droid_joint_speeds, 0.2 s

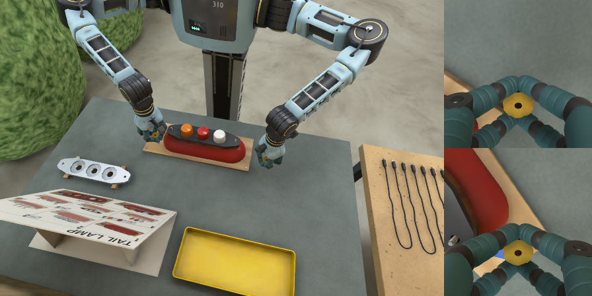R joints 102 26 -115 93 -80 70 -87, 482 -89 921, -1 0 -100, 87 -50 0, 0, tips 19 -5 130, 19 7 131, -19 5 130, -19 -6 131. L joints 106 65 -125 107 -89 68 83, 443 315 885, -1 -1 -100, 73 69 -1, 0, tips 19 6 130, 19 -5 130, -19 -6 131, -19 5 130. Torso joints 711. Base. Camera 854 265 1570, -51 -14 -85, -29 96 1

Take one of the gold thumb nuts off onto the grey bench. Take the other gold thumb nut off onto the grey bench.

[-0.02, -0.05, -0.19, -0.28, 0.09, -0.16, 1.68, 1.00, 0.000, 0.000, 0.000, 0.000, 0.000, 0.000, 0.000, 0.000, 0.000, 0.000, 0.000, 0.000, -0.27, -0.01, -0.04, -0.55, 0.09, -0.24, -1.87, 1.00, 0.000, 0.000, 0.000, 0.000, 0.000, 0.000, 0.000, 0.000, 0.000, 0.000, 0.000, 0.000, 0.004, 0.000, 0.000, 0.00]
